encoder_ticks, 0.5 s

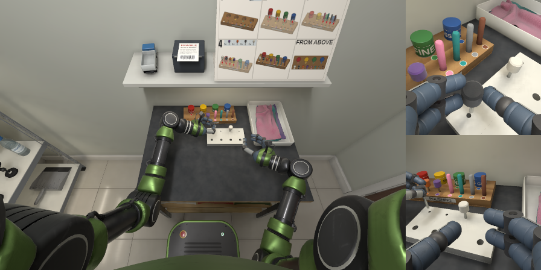R joints 29 -16 117 77 -92 23, 501 -215 126, 89 32 -31, 34 -94 0, 22, tips 0 -21 146, 12 19 147, -12 19 147. L joints -10 13 89 65 -89 35, 612 -45 91, 56 -63 -53, -75 -67 0, 16, tips 0 17 145, 12 -16 147, -12 -17 147. Torso joints 595. Base. Head 0 57. Camera 102 -1 787, 54 0 -84, 0 -100 0
2373,1868,3380,2920,996,2307,22,0,-21,146,12,19,147,-12,19,147,1940,2194,3056,2792,1040,2445,16,0,17,145,12,-16,147,-12,-17,147,595,0,0,2048,2047,2700

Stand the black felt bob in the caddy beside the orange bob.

2373,1868,3380,2920,996,2307,23,0,-21,146,12,19,147,-12,19,147,2001,2229,3035,2799,975,2442,1,0,9,143,12,-10,145,-12,-9,145,595,0,0,2048,2047,2700
